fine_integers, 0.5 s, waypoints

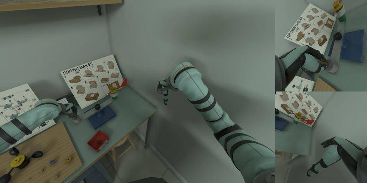R 453 -215 302, -1 0 -100, 100 -2 -1, 81, tips 13 -10 103, 18 89 104, 3 90 105. L 543 264 144, 0 0 -100, -100 8 0, 7, tips 13 -29 104, 20 -48 105, 5 -49 105. Base. Camera 101 -17 685, 71 -15 -68, -20 -98 1
45261,-21510,30204,-22431,-21899,16,8060,1268,-1036,10330,1782,8900,10427,341,8964,10528,54303,26402,14360,21293,-23099,-15,680,1258,-2930,10387,2049,-4827,10476,458,-4911,10477,0,0,0

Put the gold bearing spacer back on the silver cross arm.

45235,-21499,30219,-22431,-21900,17,8060,1258,-1031,10331,1784,8896,10429,337,8960,10529,54299,26343,13793,21308,-23102,-8,0,1229,-3820,10095,1940,-4386,10322,453,-4350,10224,6,8,5
